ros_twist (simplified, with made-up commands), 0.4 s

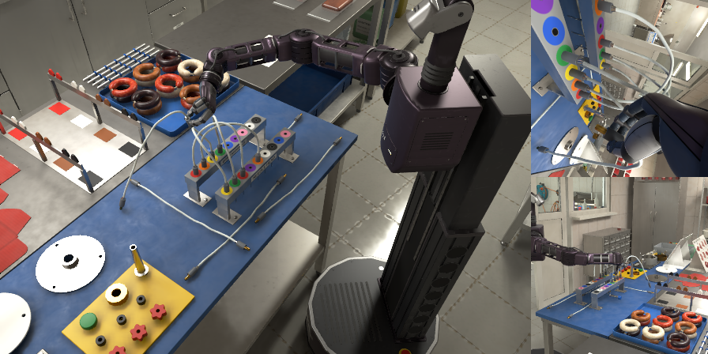R 637 -196 221, 78 44 -44, -49 87 0, 11, tips 11 28 104, 20 51 105, 6 51 105, -9 36 47, -19 35 43. Base. Camera 496 842 1077, -5 -68 -73, -100 7 0

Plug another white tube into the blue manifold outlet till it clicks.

twist: {linear: {x: -0.111, y: -0.075, z: -0.086}, angular: {x: 0.19, y: -0.31, z: 0.20}}
gripper: {position: 0.000}
thumb: {thumb_x: 0.000, thumb_y: 0.000, thumb_z: 0.000}
index: {index_x: 0.000, index_y: 0.000, index_z: 0.000}
middle: {middle_x: 0.000, middle_y: 0.000, middle_z: 0.000}
ring: {ring_x: 0.000, ring_y: 0.000, ring_z: 0.000}
little: {little_x: 0.000, little_y: 0.000, little_z: 0.000}
cmd_vel: {linear: {x: 0.000, y: 0.000}, angular: {z: 0.000}}
